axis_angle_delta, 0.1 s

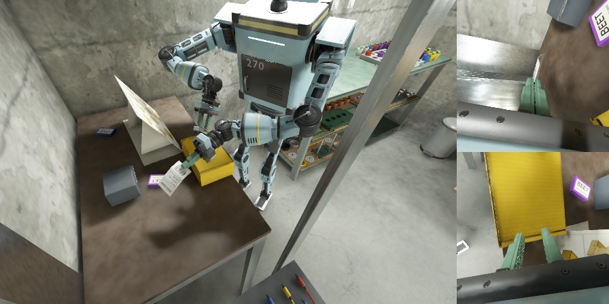R 421 -124 119, 52 9 -85, 83 -29 48, 30. L 666 5 158, 95 -15 -26, -26 4 -97, 0. Base. Camera 998 420 719, -60 -41 -69, -58 82 2

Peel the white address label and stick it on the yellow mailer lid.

right position: -0.1 0.0 0.1; rotation: 0.27 -0.96 0.06 0.1
left position: -0.2 0.0 0.1; rotation: 0.08 -0.99 -0.11 0.1; gripper: 0.0
